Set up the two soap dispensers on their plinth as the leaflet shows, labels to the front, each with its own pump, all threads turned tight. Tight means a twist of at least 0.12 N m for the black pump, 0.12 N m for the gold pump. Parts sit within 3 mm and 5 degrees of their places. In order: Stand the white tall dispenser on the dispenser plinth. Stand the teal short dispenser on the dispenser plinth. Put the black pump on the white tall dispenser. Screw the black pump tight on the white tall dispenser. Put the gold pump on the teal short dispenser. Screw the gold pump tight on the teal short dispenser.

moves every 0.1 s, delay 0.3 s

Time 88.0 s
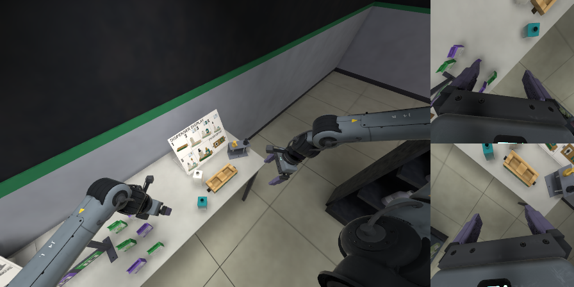C552 R559654331470595506500494600094e631542296 L440675300508598517596498472094e412593220

hold
B500499505
B501495517
B503490533
B504486548
B505484559
B506482565
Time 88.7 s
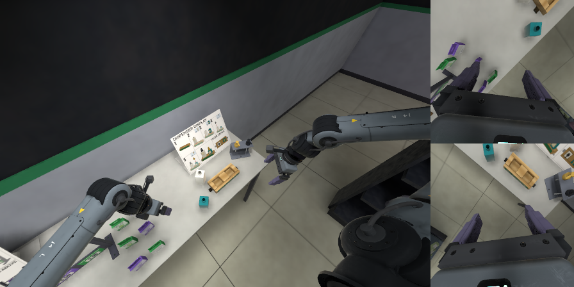C550 R561649336470595505499494600094e634536300 L442669303507598517596498474094e415587224

B506481566
B505482562
B504485553
B503489542
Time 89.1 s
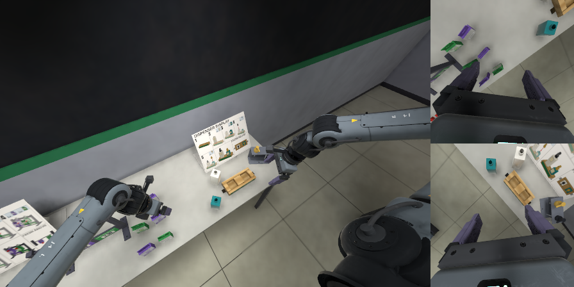C551 R556652334470595505497494600094e631540297 L438673299507598518597498475094e412591221

B502493527
B501497511
hold
hold
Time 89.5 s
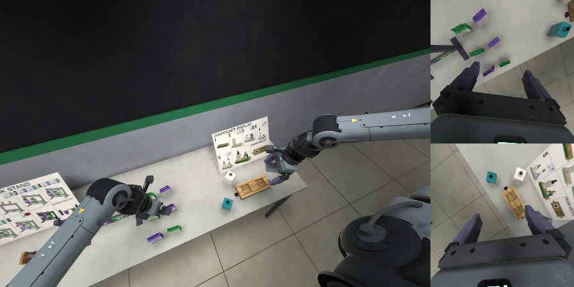C552 R561655333470595505498494600094e634543298 L442676299507598518597498474094e416594220

hold
hold
hold
R498502502500501501500
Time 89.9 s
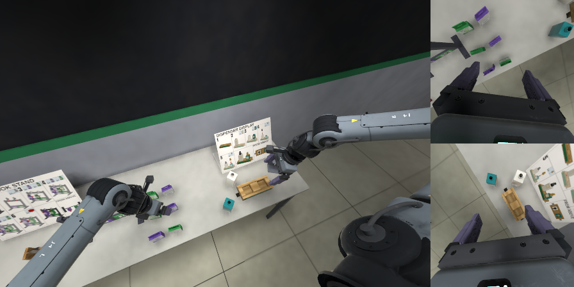C552 R559651330470595506500494600094e631539295 L440672299508598517596498472094e412590219

R494505506499502504500
R490510511498503507500e495507510
R487516516497505510500e493509514
R485521521497507512500e493515517
R487525526498508514500e493521518
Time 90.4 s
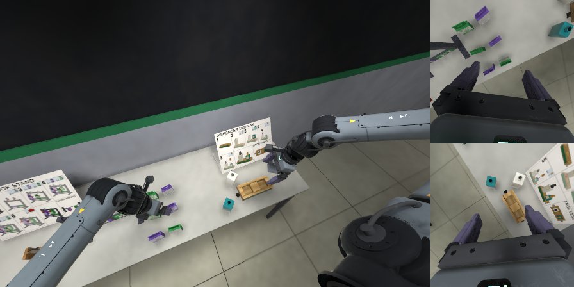C552 R557653332466594505502495600094e631540296 L440672299507598517596498472094e412590219

R492529529498508516500e495524517
R498532529499509516500e495528516
R506533528501509514500e496529513
R514533524503508513500e497531510
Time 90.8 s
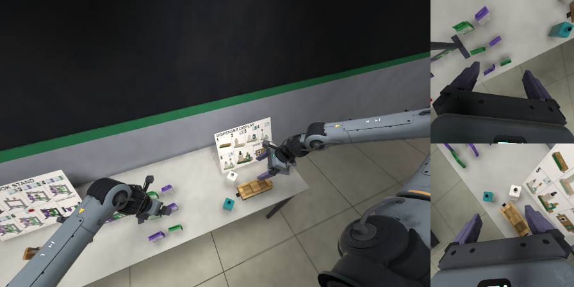C552 R552663343449586506513501599094e628547304 L440672299507598517596498472094e412590219

R520531519504506511500e498530507
R523527513505505509500e498526505
R523522508505504507500
R521518504504502505500
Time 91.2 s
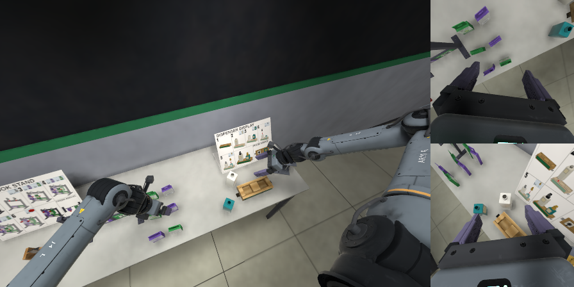C552 R557680355432572515525504597094e626564310 L440672299507598517596498472094e412590219

R516512502503501504500
R509507500502501502500
R504503500
hold
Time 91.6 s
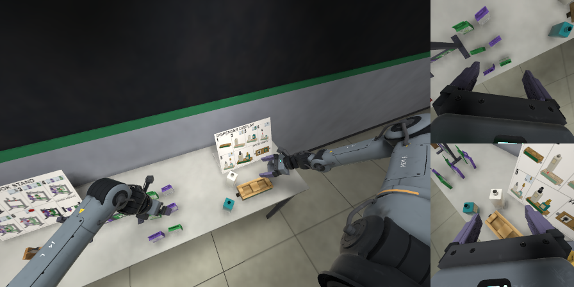C552 R565687357427566521528501596094e626571311 L440672299508598517596498472094e412590219

R500500500
hold
R499500500500501500500
R492504500500508500500
R484509500500517500500
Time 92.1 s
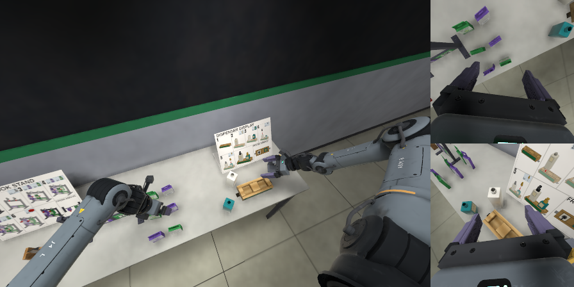C552 R567688357427564522529500596094e626573310 L440672299508598517596498472094e412590219

R478513499500524501500
R475514500500527501500
R474515499500528500500
R475514499501529500500
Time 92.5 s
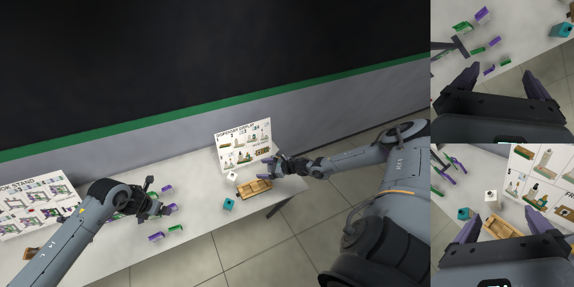C552 R562691357432564535546500589094e626575310 L440672299507598517596498472094e412590219

R476514499501529500500
R476515498500529500500
R475515498500529500500
R476515498501529499500
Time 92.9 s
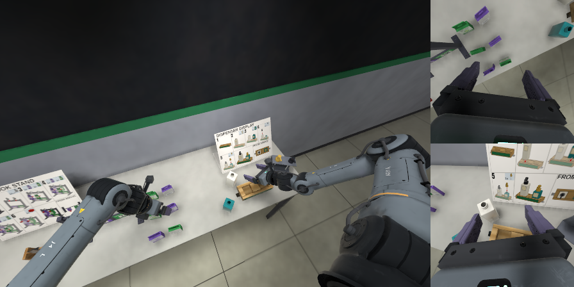C552 R551697357453563561579500561094e625587309 L440672299507598517596498472094e412590219

R477514498501529499500
R477515496500529500500
R477516495500529500500
R477516494501529499500
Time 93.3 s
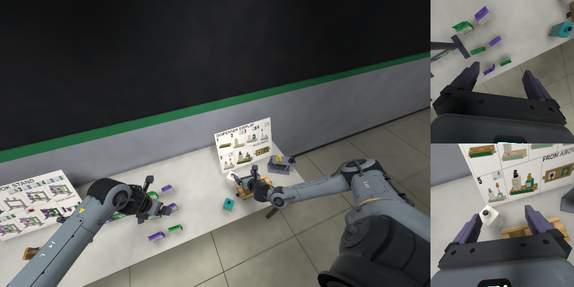C552 R540704356484563576598500521094e618610305 L440672299507598517596498472094e412590219

R476515494501528499500
R476513495500527500500
R481510496501523500500
R487507497501516499500
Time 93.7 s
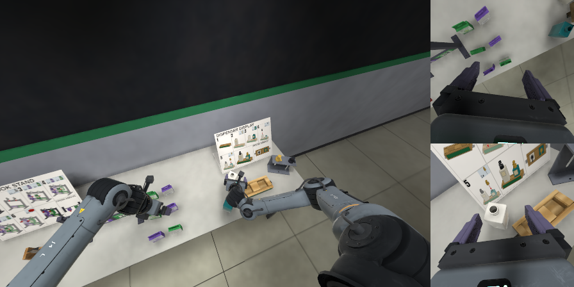C552 R532715355517563575597500478094e597637302 L443676300507598517596498473094e416594220

R494503499500508499500
R499501500500503500500
hold
hold
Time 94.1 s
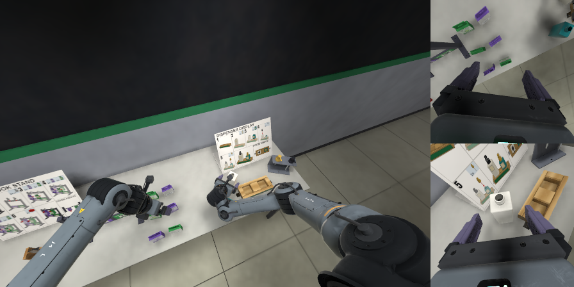C552 R522715351539563567586500449094e570640299 L440672299507598517596498472094e413590219

R503507508500499500484
R509515517
R513521521
R514522523
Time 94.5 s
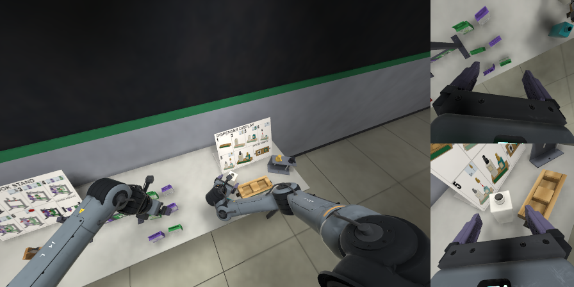C552 R522716352540563567586500448094e568640299 L440672299507598517596498472094e412590219

R512519520
R510515516
R506510510
R503505505
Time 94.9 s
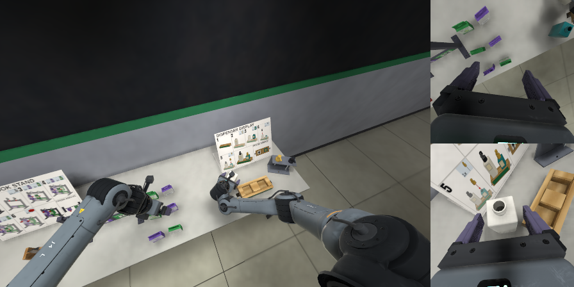C552 R528725361540563567586500448079e569644292 L440672299507598517596498472094e412590219

R501502502
hold
hold
R500500500500500500460
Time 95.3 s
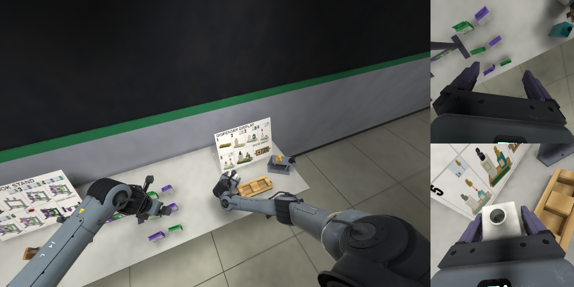C552 R530728365540563567586500449078e568645290 L440672299507598517596498472094e412590219

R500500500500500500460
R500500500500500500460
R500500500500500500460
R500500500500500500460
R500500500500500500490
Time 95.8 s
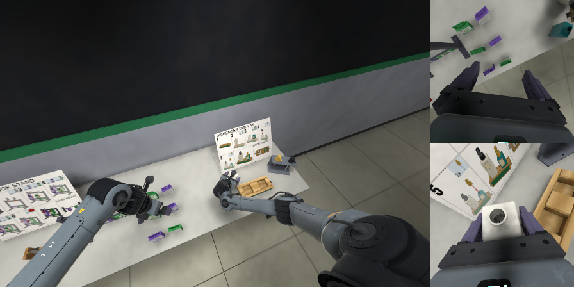C552 R530728365540563567586500449064e568645290 L440672299508598517596498472094e412590219

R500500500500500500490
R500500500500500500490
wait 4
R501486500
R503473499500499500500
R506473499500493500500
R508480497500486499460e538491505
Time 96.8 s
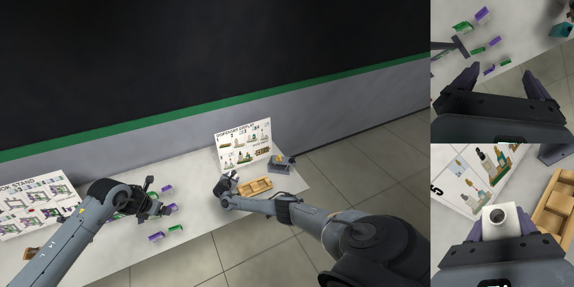C552 R530728365540563567586500449059e568645290 L440672299507598517596498472094e412590219

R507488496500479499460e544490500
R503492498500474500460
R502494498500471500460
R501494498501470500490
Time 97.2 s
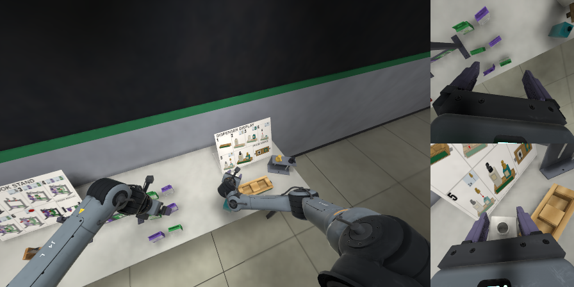C552 R532717364529563572593500463059e581642294 L440672299508598517596498472094e412590219

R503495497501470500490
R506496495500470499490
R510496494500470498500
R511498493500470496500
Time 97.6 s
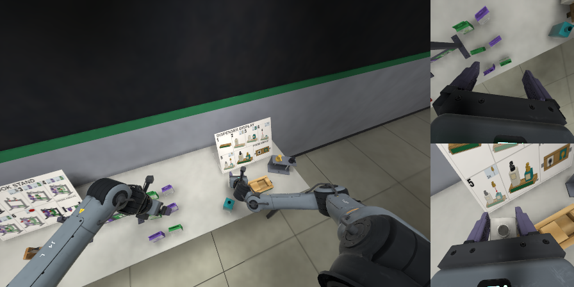C552 R532715363495562578600501506056e602634294 L440672299507598517596498472094e412590219

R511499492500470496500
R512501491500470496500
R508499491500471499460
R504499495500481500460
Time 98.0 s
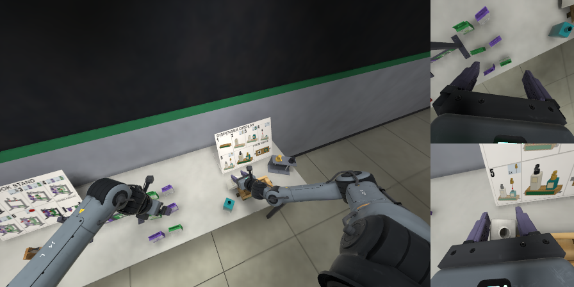C552 R534713359461562568587502549046e616619299 L440672299507598517596498472094e413590219

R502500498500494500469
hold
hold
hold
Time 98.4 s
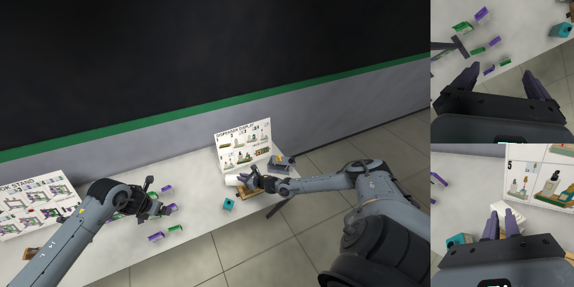C552 R537712357442563552566500575010e620609304 L440672299508598517596498472094e412590219

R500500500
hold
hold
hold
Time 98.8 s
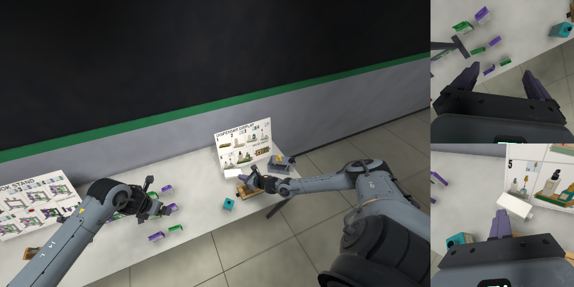C552 R537713356442563552566500575000e620609304 L440672299508598517596498472094e412590219

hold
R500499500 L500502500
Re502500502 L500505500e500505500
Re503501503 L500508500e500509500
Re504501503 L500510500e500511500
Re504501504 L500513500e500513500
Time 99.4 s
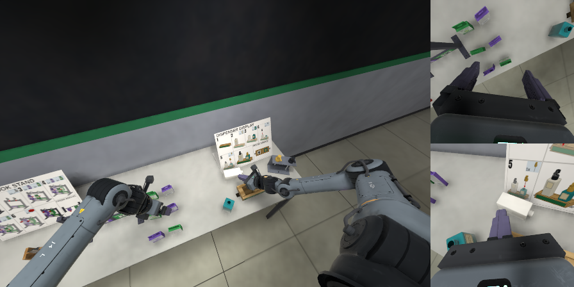C552 R537713356442563552567500575000e620609304 L440673299507598517596498472094e413590219

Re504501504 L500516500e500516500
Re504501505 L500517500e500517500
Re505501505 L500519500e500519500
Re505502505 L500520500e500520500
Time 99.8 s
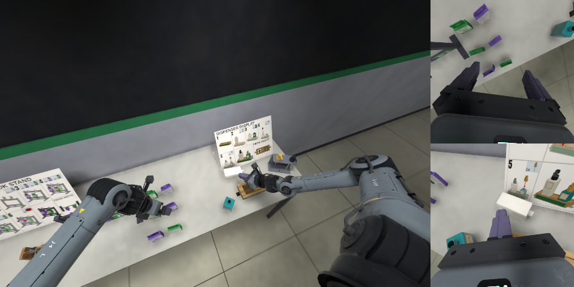C551 R538710352442563552567500574000e623607301 L441675295508598517596498472094e413593216

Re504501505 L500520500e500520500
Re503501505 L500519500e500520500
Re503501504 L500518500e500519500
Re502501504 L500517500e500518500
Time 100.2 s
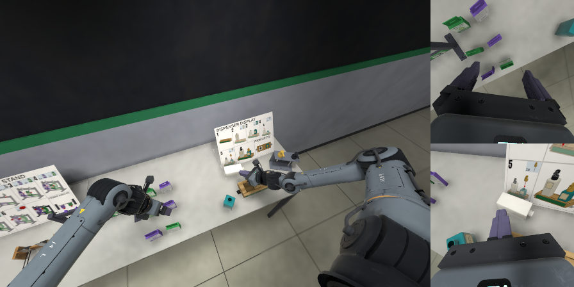C551 R533698360443563552567500574000e620596311 L436673304508598517596498471094e407592225

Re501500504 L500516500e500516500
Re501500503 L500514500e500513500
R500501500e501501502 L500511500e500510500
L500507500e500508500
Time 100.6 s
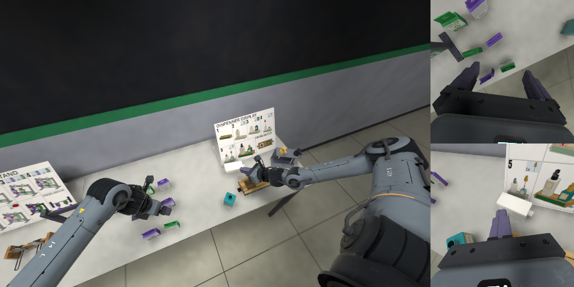C551 R537693356442563552567500574000e625591309 L440675299508598517596498472094e412593220

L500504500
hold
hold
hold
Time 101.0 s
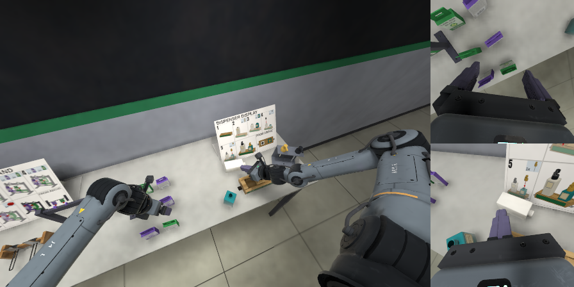C552 R537688356442563552567500575000e625585310 L441675299508598517596498472094e413593219

R502504509495508495540
R505508518490517491540
R505508522487521489540
R507509522484522489540
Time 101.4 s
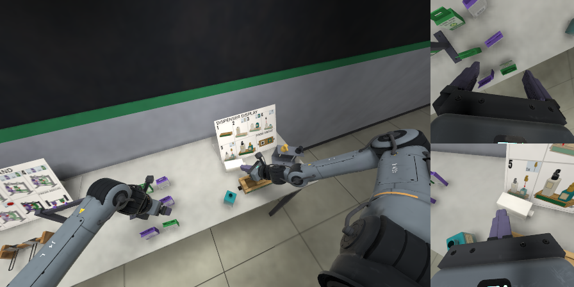C552 R538688357444564552568500573000e625585310 L441675299508598517596498472094e413592219

R507508523483524490540
R507508523481525490540
R506509522479526492531
R506509522478527494500
